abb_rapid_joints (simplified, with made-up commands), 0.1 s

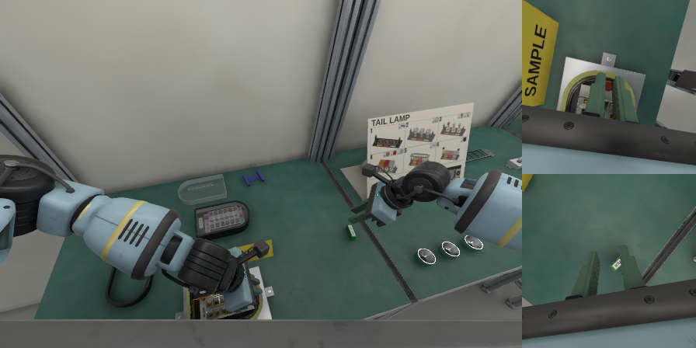R joints 67 60 -73 103 -100 57 -24, 467 -265 118, 20 38 -90, 88 -47 0, 27. L joints 90 26 -119 124 -135 49 40, 289 13 77, 11 -40 -91, -96 -26 0, 11. Torso joints 504. Base. Head 0 46. Camera 113 1 650, 70 0 -72, 0 -100 0
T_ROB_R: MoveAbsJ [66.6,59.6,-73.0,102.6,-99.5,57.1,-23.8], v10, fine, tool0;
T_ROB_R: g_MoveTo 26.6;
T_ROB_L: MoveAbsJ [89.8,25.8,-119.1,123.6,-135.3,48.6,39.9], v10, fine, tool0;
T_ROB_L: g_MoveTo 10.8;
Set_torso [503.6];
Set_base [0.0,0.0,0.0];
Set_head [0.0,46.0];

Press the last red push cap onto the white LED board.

T_ROB_R: MoveAbsJ [66.6,59.6,-73.1,102.5,-99.5,57.1,-23.8], v10, fine, tool0;
T_ROB_L: MoveAbsJ [89.9,28.6,-120.5,124.2,-135.7,46.7,37.4], v150, fine, tool0;
T_ROB_L: g_MoveTo 0.5;
Set_base [-0.1,0.1,0.0];
